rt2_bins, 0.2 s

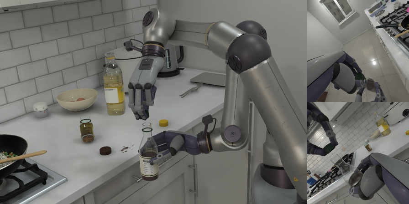R 447 62 1009, 78 58 -26, 60 -80 0, 43, tips 16 18 137, 25 77 138, 5 79 138, -14 78 134. L 453 57 1141, 0 0 -100, -23 -97 0, 20, tips 17 -33 137, 24 -70 138, 6 -69 138, -11 -27 71. Camera 286 935 1505, 14 -92 -35, -99 -13 -7

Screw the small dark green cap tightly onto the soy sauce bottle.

0 128 128 128 128 128 128 187 128 128 128 128 128 128 128 128 128 128 128 128 128 128 128 128 128 128 242 128 128 128 128 128 128 128 128 128 128 128 128
